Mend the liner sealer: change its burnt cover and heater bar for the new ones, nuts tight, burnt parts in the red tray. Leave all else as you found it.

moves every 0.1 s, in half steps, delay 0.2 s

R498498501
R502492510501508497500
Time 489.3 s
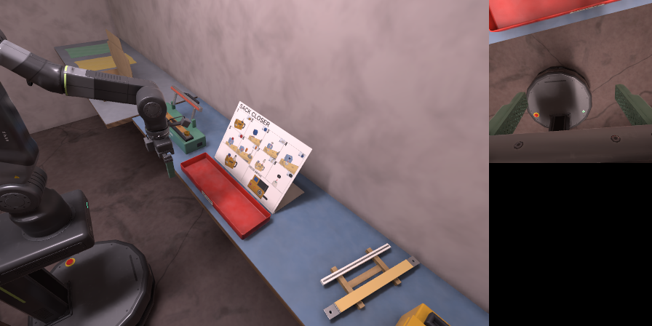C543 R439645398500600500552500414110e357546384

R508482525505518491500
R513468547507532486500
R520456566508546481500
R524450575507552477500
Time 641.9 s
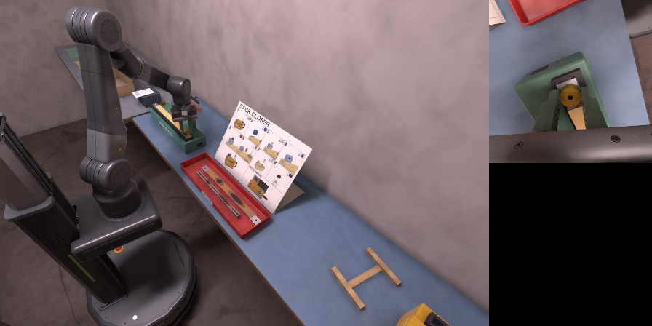C543 R438672484500600500404500474026e401549429

R499500498500510500500
hold
hold
R499500498500500500510
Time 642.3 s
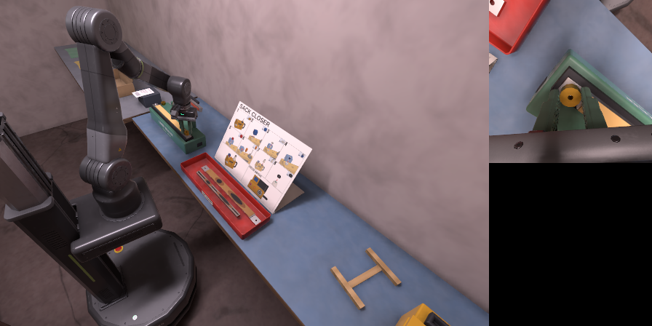C543 R438672484500600500401500512026e401549429

R499500498500500500508
hold
hold
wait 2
R499500498500476500500
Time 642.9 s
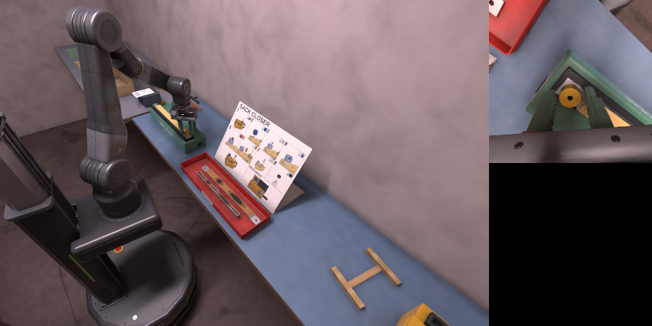C543 R438672484500600500401500512034e401549429

R499500498500430500500
R501498497500400500500
R501498497500390500500
R500498500500390500500
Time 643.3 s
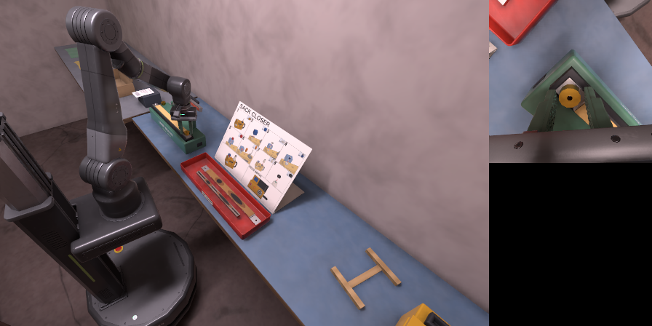C543 R438672484500600500401500488034e401549429

R500500500500390500500
R499500498500390500500
R499500498500388500500
R499498498500388500500
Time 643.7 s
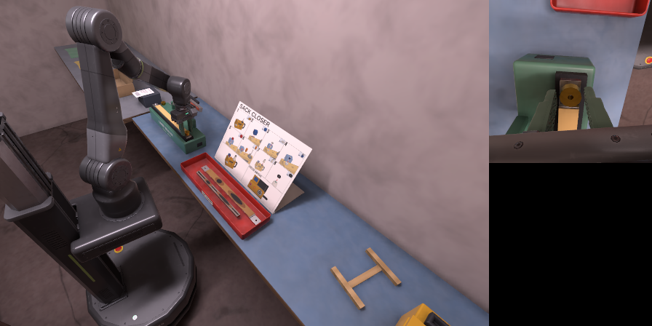C543 R438672484500600500441500419034e401549429

R501498497500390500500
R501498497500390500500
R499500498500390500500
R499500498500390500500
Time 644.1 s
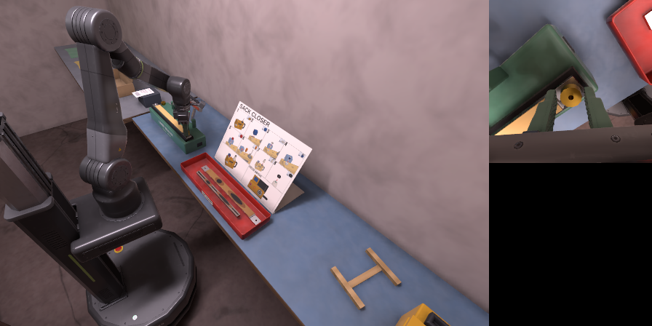C543 R438672484500600500521500402034e401549429

R499500498500390500500
R501498497500388500500
R501498497500388500500
R499498498500390500500
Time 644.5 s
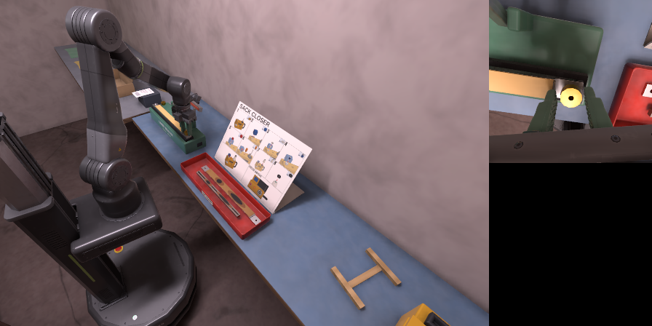C543 R438672484500600500587500450034e401549429

R500500500500390500500
R500500500500390500500
R499498498500390500500
R499498498500390500500
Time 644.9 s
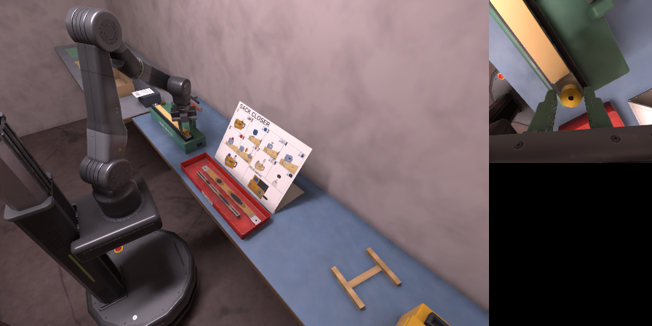C543 R438672484500600500595500531034e401549429

R499498498500388500500
R501500497500388500500
R501500497502390499500
R500498500502390499500
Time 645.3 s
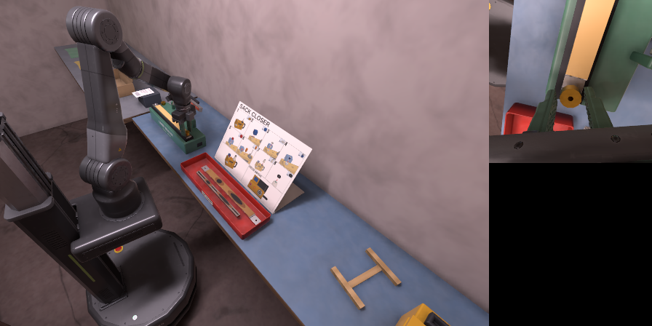C543 R438672484499600500541501591034e401549429

R500498500500390500500
R499498498500390500500
R501500497500390500500
R501500497500414500500
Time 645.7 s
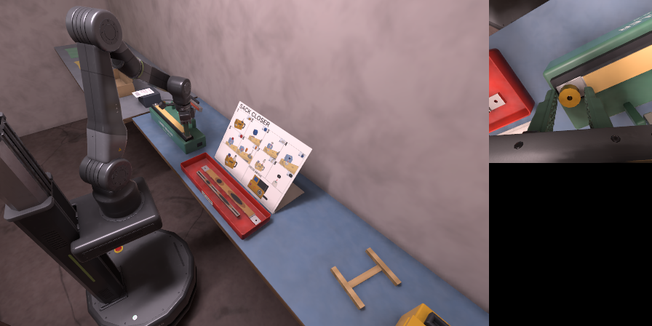C543 R438672484500600500460500592034e401549429

R499500498500458500500
R499498498
hold
R499498498500500500466
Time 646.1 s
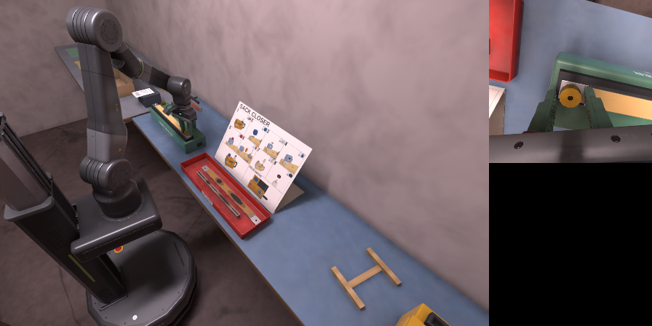C543 R438672484500600499415500553034e401549429

hold
hold
hold
R500500500
hold
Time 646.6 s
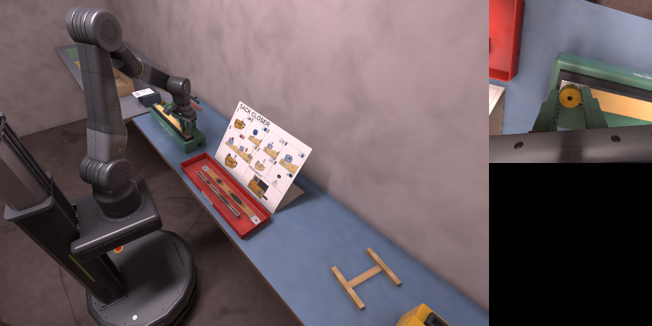C543 R438672484500600499415501552024e401549429

R500500500502526499500
R500500500502570499500
R500500500500600500500
R500500500500610500500
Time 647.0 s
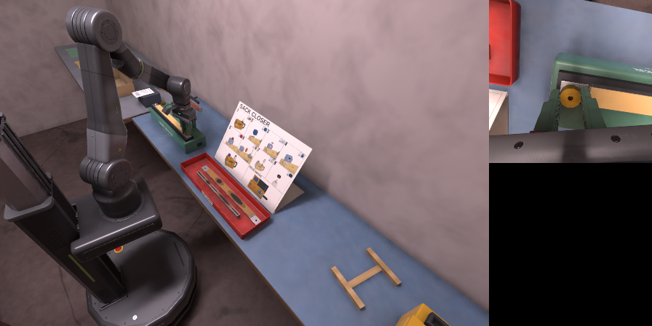C543 R438672484500600499424501565024e401549429

R500500500502610499500
R500500500502610499500
R500500500500610500500
R500500500500612500500
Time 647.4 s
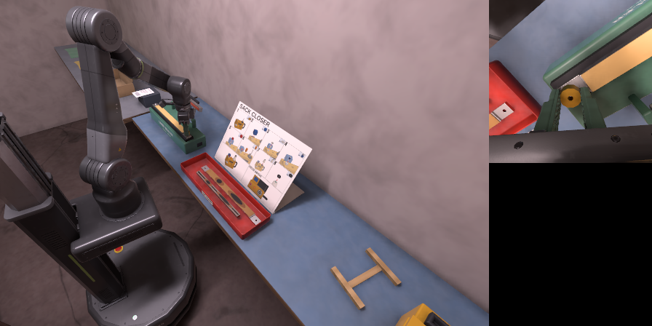C543 R438672484500600500495500600024e401549429

R500500500502612499500
R499500498502610499500
R499500498500610500500
R499500498500610500500
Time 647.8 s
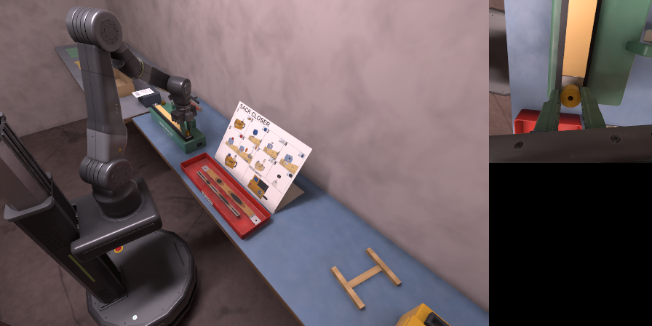C543 R438672484500600500571500571024e401549429

R499500498500610500500
R499500498500612500500
R499500498500612500500
R499500498500610500500
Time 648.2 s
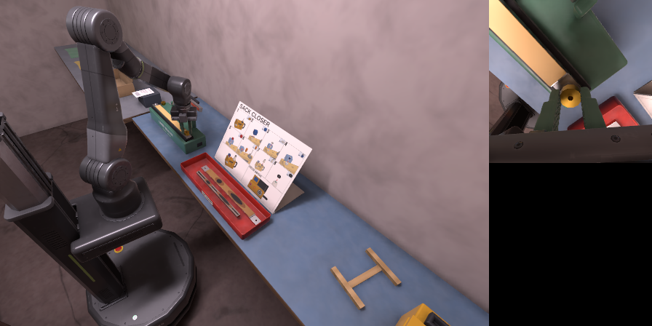C543 R438672484500600500600500495024e401549429

R499500498500610500500
R499500498500612500500
R499500498500612500500
R499500498500610500500
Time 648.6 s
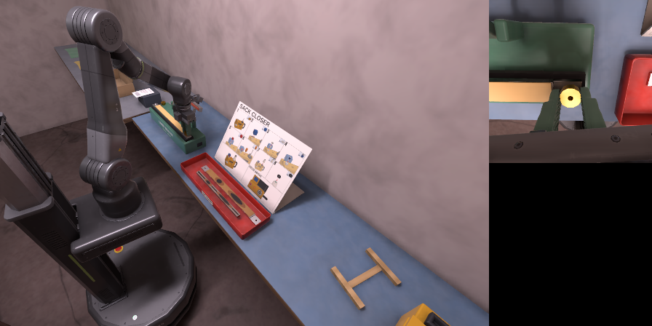C543 R438672484500600500563500423024e401549429

R499500498500610500500
R497500499500610500500
R497500499500610500500
R497500499500612500500
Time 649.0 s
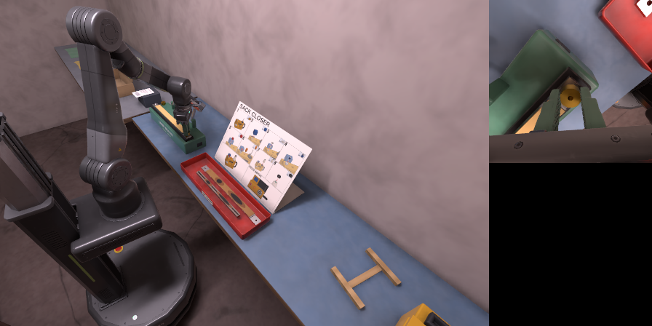C543 R438672484500600500485500401024e401549429

R497500499500612500500
R498500501500610500500
R498500501500610500500
R500500500500610500500
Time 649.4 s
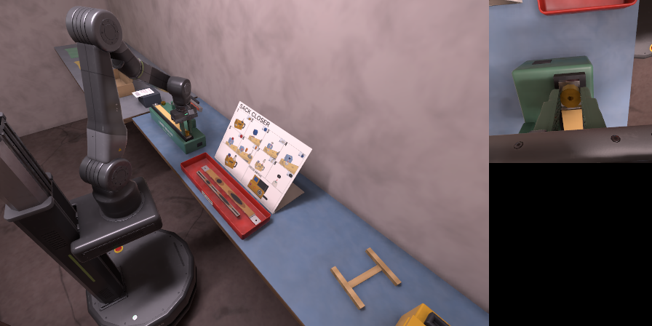C543 R438672484500600500416500445024e401549429

R500500500500586500500
R500500500500542500500
hold
hold
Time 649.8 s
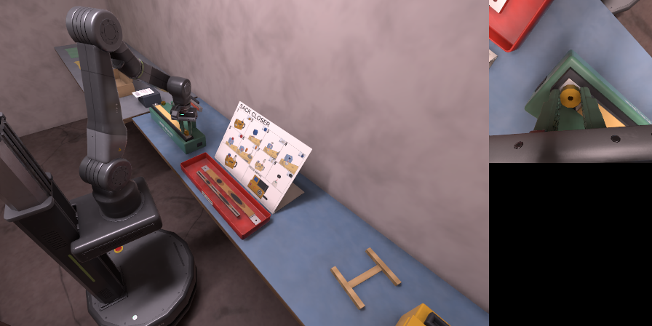C543 R438672484500600500401500511024e401549429

R500500500500500500510
hold
hold
hold
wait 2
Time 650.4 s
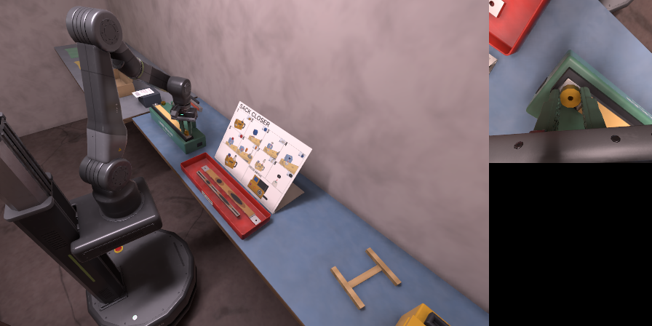C543 R438672484500600500401500513030e401549429

R499498498500492500500
R499498498500454500500
R499500498500412500500
R499500498500392500500
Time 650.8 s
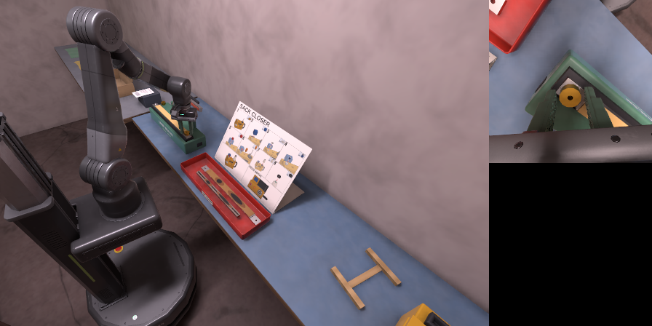C543 R438672484500600499400500506034e401549429

R499498498500390500500
R501498497500390500500
R501500497501390502500
R499500498501390502500
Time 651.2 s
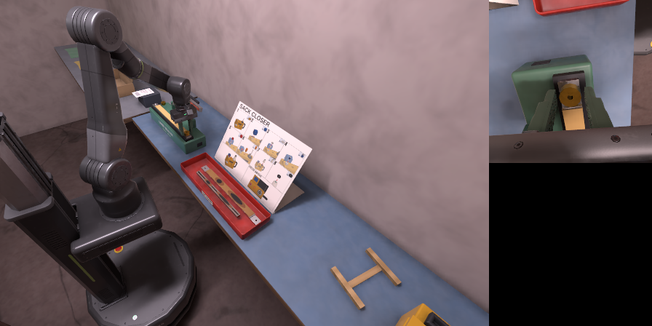C543 R438672484500600500426500433034e401549429

R499498498500390500500
R499498498500388500500
R499500498500388500500
R502500499500390500500
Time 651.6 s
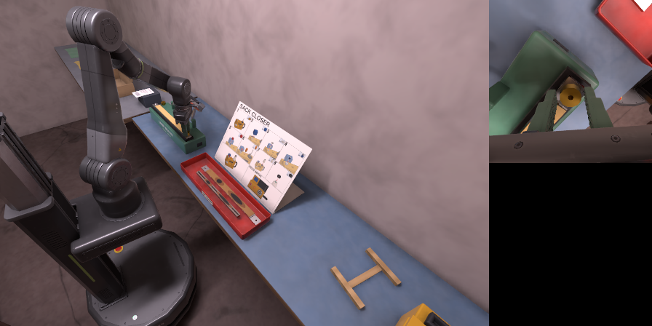C543 R438672484500600500500500400034e401549429

R501498497500390500500
R499498498500390500500
R499498498500390500500
R499500498500388500500
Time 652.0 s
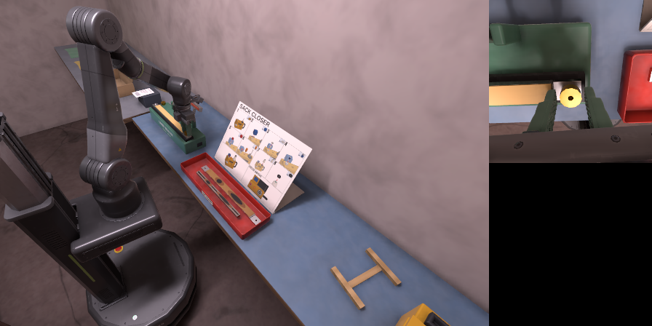C543 R438672484500600500574500433034e401549429

R501500497500388500500
R499500498500390500500
R499498498500390500500
R499498498500390500500
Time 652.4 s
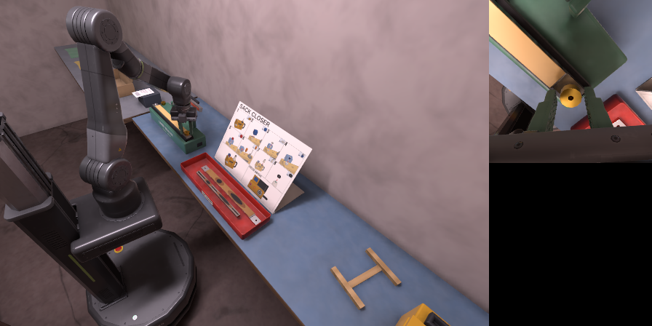C543 R438673484500600500599500511034e401549429

R502498499500390500500
R502500499500390500500
R499500498500390500500
R499498498500388500500
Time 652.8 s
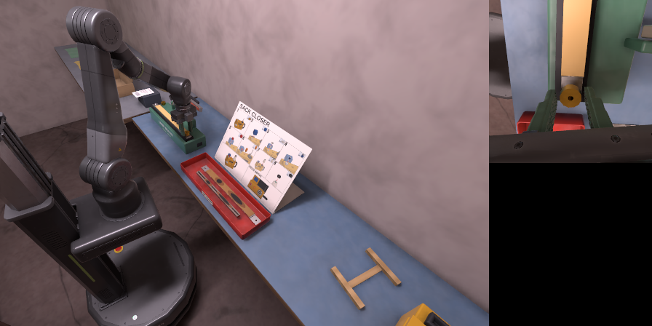C543 R438672484500600500559500581034e401549429

R499498498500388500500
R499498498500390500500
R499500498501390502500
R501500497501390502500
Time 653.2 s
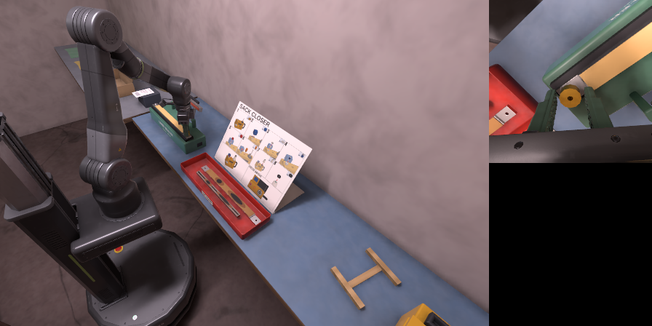C543 R438672484500600499479501598034e401549429

R501498497500398500500
R499498498502436499500
R499500498502476499500
R501500497500496500500
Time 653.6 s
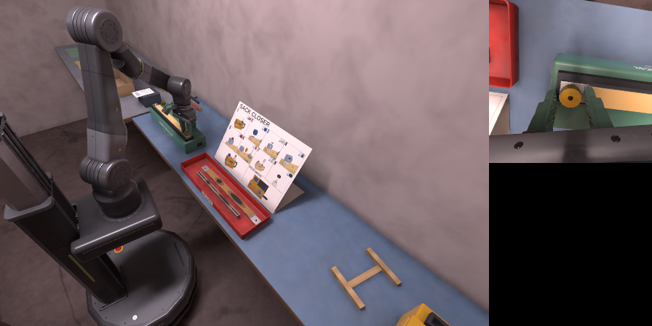C543 R438672484500600499417500556034e401549429

R501498497500500500466
R500498500
hold
R499500498
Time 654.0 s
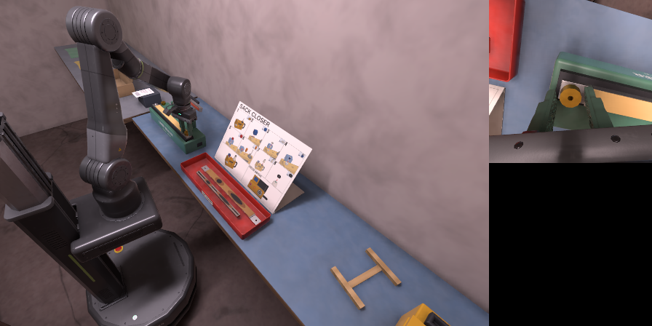C543 R438672484500600500415500552034e401549429

hold
hold
R499500498500508500500
R499500498500548500500
R499500498500588500500
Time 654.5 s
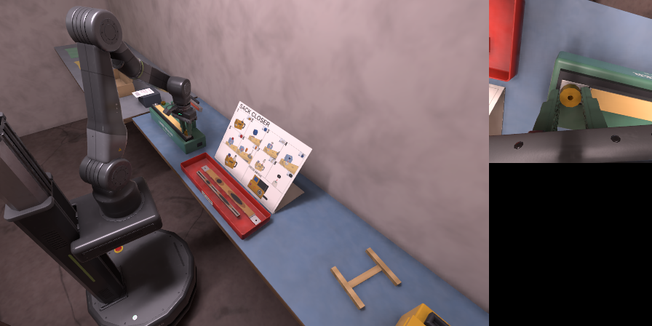C543 R438672484500600500415500553026e401549429

R499500498500606500500
R499500498500610500500
R499500498500610500500
R499500498500610500500
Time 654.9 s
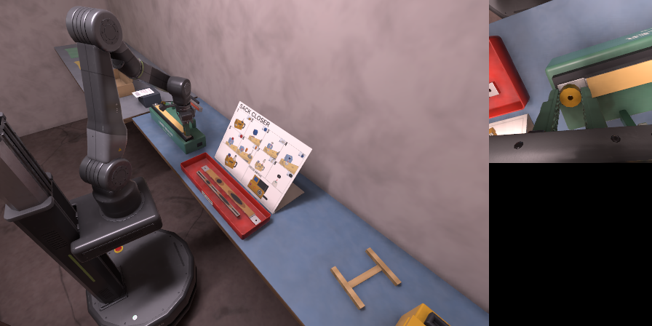C543 R438672484500600500464500593026e401549429

R499500498500612500500
R499500498500612500500
R499500498500610500500
R499500498500610500500
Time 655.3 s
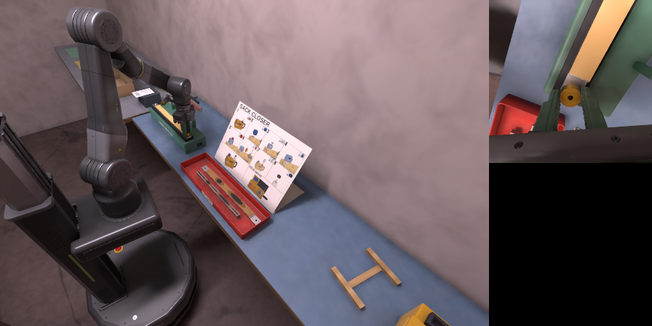C543 R438672484500600500546500589026e401549429

R499500498500612500500
R499500498500612500500
R499500498500610500500
R499500498500610500500
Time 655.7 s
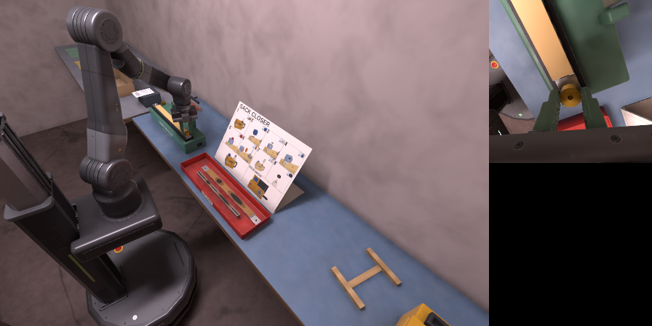C543 R438672484500600500597500526026e401549429

R499500498500610500500
R499500498500610500500
R499500498500612500500
R499500498500612500500
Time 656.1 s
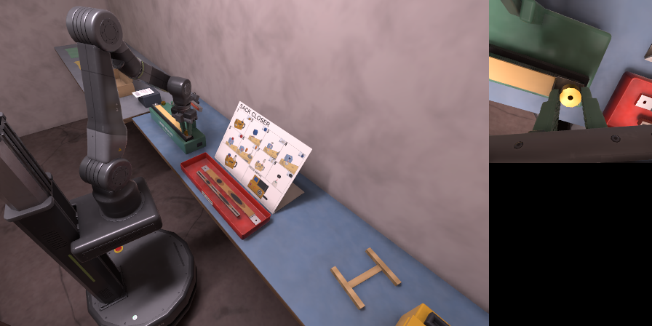C543 R438673484500600500584500446026e401549429

R499500498500610500500
R499500498500610500500
R499500498500612500500
R499500498500612500500
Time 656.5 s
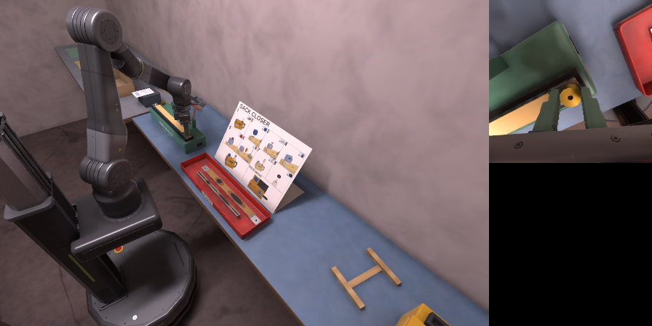C543 R438673484500600500516500401026e401549429

R499500498500610500500
R499500498500610500500
R499500498500610500500
R499500498500610500500
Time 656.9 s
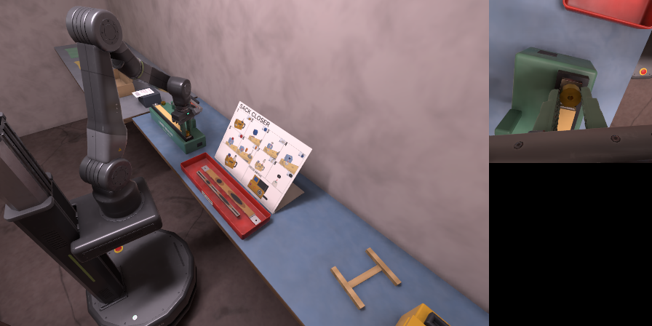C543 R438673484500600500438500422026e401549429

R499500498500612500500
R499500498500604500500
R499500498500564500500
R499500498500522500500
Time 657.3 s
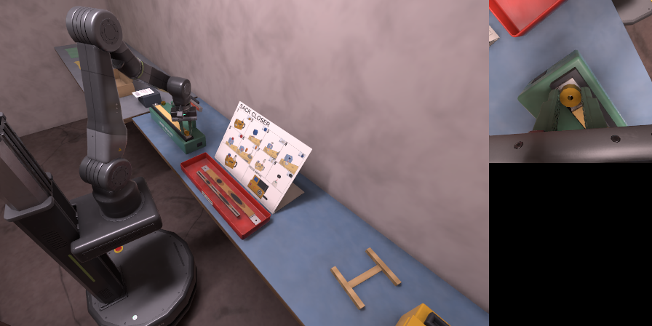C543 R438673484500600500400500494026e401549429

hold
hold
R499500498500500500510
R499500498500500500508
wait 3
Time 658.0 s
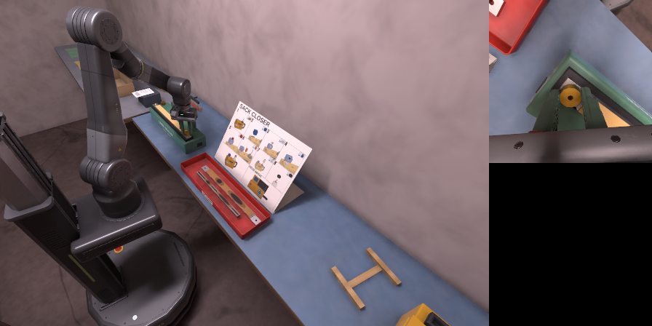C543 R438673484500600500401500512026e401549429

hold
R499498498500476500500
R499498498500434500500
R501500497500404500500
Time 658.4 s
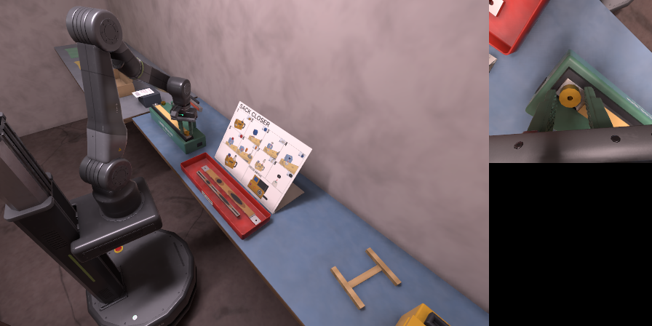C543 R438673484500600500401500512034e401549429

R501500497500394500500
R500498500500392500500
R500498500500392500500
R499500498500392500500
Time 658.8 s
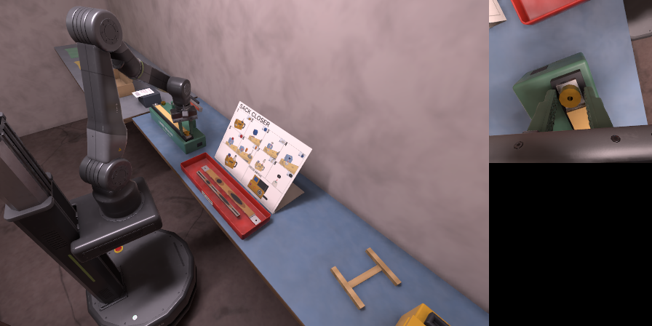C543 R438673484500600500413500451034e401549429

R501500497500392500500
R499498498500394500500
R499498498500394500500
R499498498500392500500
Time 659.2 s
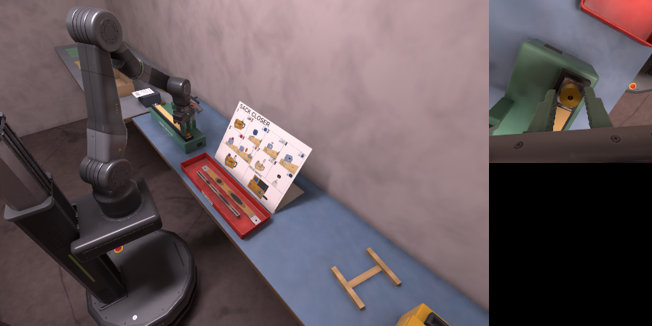C543 R438673484500600500476500403034e401549429

R501500497500392500500
R501500497500392500500
R499500498500394500500
R500498500500394500500
